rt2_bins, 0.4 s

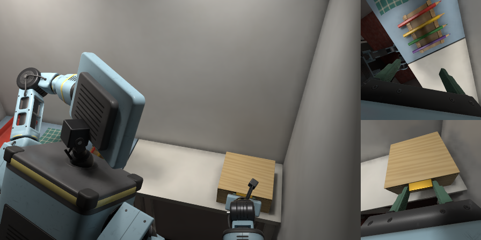R 459 -421 89, 73 23 -65, 30 -95 -1, 60. L 373 129 163, 0 0 -100, 93 -37 0, 100. Base. Camera -280 -633 1072, 64 42 -64, 54 -84 -1

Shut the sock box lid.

0 129 128 125 128 128 128 59 128 128 128 128 128 128 23 128 128 128
